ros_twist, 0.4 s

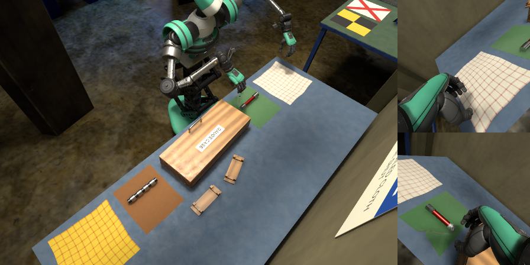R 447 -96 985, -1 10 -99, 98 22 1, 40, tips 15 19 124, 21 74 125, 4 74 125, -13 75 122, -28 77 109. L 449 400 956, -2 -11 -99, -98 21 0, 40, tips 15 -19 124, 21 -74 125, 4 -74 125, -13 -75 122, -27 -76 109. Base. Camera 1041 -1036 2069, -39 41 -82, 70 71 2

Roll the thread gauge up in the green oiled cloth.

right_twist: {linear: {x: -0.008, y: 0.010, z: -0.059}, angular: {x: 0.02, y: 0.03, z: 0.06}}
right_gripper: {position: 0.040}
right_thumb: {thumb_x: 0.000, thumb_y: 0.000, thumb_z: 0.000}
right_index: {index_x: 0.000, index_y: 0.000, index_z: 0.000}
right_middle: {middle_x: 0.000, middle_y: 0.000, middle_z: 0.000}
right_ring: {ring_x: 0.000, ring_y: 0.000, ring_z: 0.000}
right_little: {little_x: 0.000, little_y: 0.000, little_z: 0.000}
left_twist: {linear: {x: -0.006, y: -0.163, z: -0.023}, angular: {x: 0.00, y: 0.00, z: -0.02}}
left_gripper: {position: 0.041}
left_thumb: {thumb_x: 0.000, thumb_y: 0.000, thumb_z: 0.000}
left_index: {index_x: 0.000, index_y: 0.000, index_z: 0.000}
left_middle: {middle_x: 0.000, middle_y: 0.000, middle_z: 0.000}
left_ring: {ring_x: 0.000, ring_y: 0.000, ring_z: 0.000}
left_little: {little_x: 0.000, little_y: 0.000, little_z: 0.000}
cmd_vel: {linear: {x: 0.000, y: 0.000}, angular: {z: 0.000}}
